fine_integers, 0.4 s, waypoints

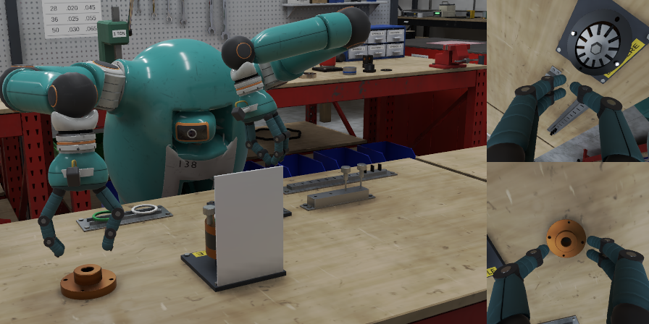R 650 -429 937, 14 -5 -99, -26 -96 1, 58, tips 0 -38 145, 12 37 146, -12 37 146. L 443 33 972, 23 22 -95, -85 -44 -30, 5, tips 0 12 146, 12 -11 147, -12 -10 146. Base. Camera 1627 -632 1320, -86 43 -26, 45 89 -2
64995,-42883,93676,30770,-4103,2239,5761,0,-3786,14546,1151,3666,14632,-1152,3704,14628,44260,3303,97169,-24269,14576,-1199,497,0,1169,14555,1151,-1064,14694,-1151,-1012,14612,0,0,0

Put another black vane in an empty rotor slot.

65066,-42813,93677,30762,-4102,2235,5780,0,-3763,14544,1152,3650,14657,-1151,3746,14652,41202,14950,96169,-27802,5740,691,501,0,1173,14582,1151,-1104,14693,-1152,-1021,14592,8,30,2
